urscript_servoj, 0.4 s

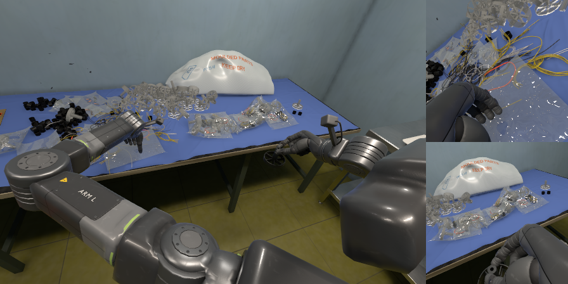R joints 93 17 -68 108 -127 68 -79, 492 141 238, -6 70 -71, 100 9 0, 3, tips 16 34 124, 16 60 125, 6 45 64, -10 43 57, -22 41 52. L joints 74 94 -76 85 61 -55 60, 422 696 37, 0 -1 -100, -57 -82 1, 44, tips 15 -17 124, 21 -76 126, 4 -77 125, -12 -77 122, -27 -79 109. Torso joints 173. Camera -17 167 633, 70 28 -65, 44 -89 9
servoj([1.6239, 0.2995, -1.1951, 1.8911, -2.2182, 1.1791, -1.3744]) # right
rq_move(246) # right
set_thumb([0.016, 0.034, 0.124]) # right
set_index([0.016, 0.060, 0.125]) # right
set_middle([0.006, 0.045, 0.064]) # right
set_ring([-0.010, 0.043, 0.057]) # right
set_little([-0.022, 0.041, 0.052]) # right
servoj([1.2846, 1.6407, -1.3276, 1.4864, 1.0634, -0.9539, 1.0417]) # left
rq_move(137) # left
set_thumb([0.015, -0.017, 0.124]) # left
set_index([0.021, -0.076, 0.126]) # left
set_middle([0.004, -0.077, 0.125]) # left
set_ring([-0.012, -0.077, 0.122]) # left
set_little([-0.027, -0.079, 0.109]) # left
set_torso([0.173])

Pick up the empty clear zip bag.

servoj([1.6240, 0.3004, -1.1946, 1.8932, -2.2181, 1.1794, -1.3738]) # right
rq_move(255) # right
set_thumb([0.016, 0.042, 0.122]) # right
set_index([0.017, 0.053, 0.123]) # right
set_ring([-0.010, 0.043, 0.056]) # right
set_little([-0.021, 0.041, 0.052]) # right
servoj([1.2566, 1.6147, -1.3501, 1.4648, 1.0374, -0.9104, 1.0812]) # left
rq_move(136) # left
